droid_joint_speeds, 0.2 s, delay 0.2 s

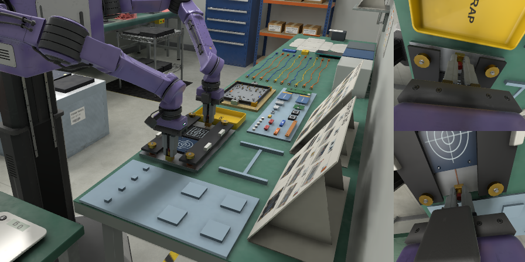R joints 89 0 58 75 -63 -69 -1, 473 49 44, 0 0 -100, 100 5 0, 13. L joints 102 61 44 101 -74 -63 -32, 459 346 44, 0 0 -100, 100 5 0, 13. Torso joints 824. Base. Camera 1000 -789 597, -41 80 -44, 88 48 4

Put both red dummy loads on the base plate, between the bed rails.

[-0.02, -0.01, -0.01, -0.02, -0.01, 0.01, -0.01, 1.00, -0.02, -0.01, 0.00, -0.01, -0.01, 0.02, 0.00, 1.00, 0.000, 0.000, 0.000, 0.00]
